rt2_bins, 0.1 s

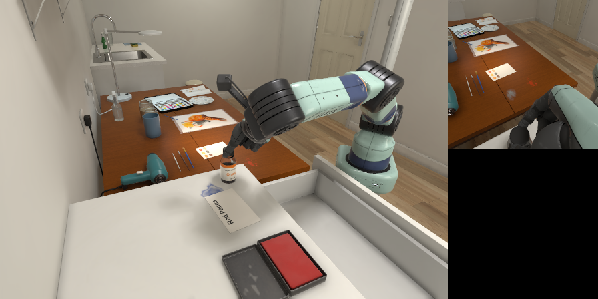R 554 -395 1043, -2 -57 -82, -100 4 0, 10, tips 13 29 124, 15 64 125, 7 45 63, -10 43 56, -22 42 51. Camera 1079 -193 1357, -81 -33 -49, -38 93 -1

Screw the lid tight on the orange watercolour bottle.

0 128 128 128 128 128 128 255 128 128 128 128 128 128 128 128 128 128 128 128 128 128 128
